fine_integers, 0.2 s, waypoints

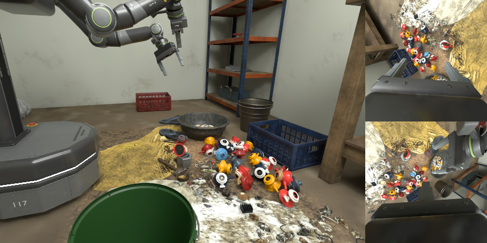R 666 -83 670, 26 44 -86, 16 86 49, 0. L 668 36 556, 34 -33 -88, -68 55 -48, 101. Camera 399 -1022 625, 28 91 -31, 96 -29 1
66601,-8293,66956,3306,28223,7107,0,66803,3604,55555,-12307,26144,-6893,10100

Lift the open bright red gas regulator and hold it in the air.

66603,-8266,64960,3305,28219,7103,0,66801,3630,53555,-12305,26139,-6893,10100
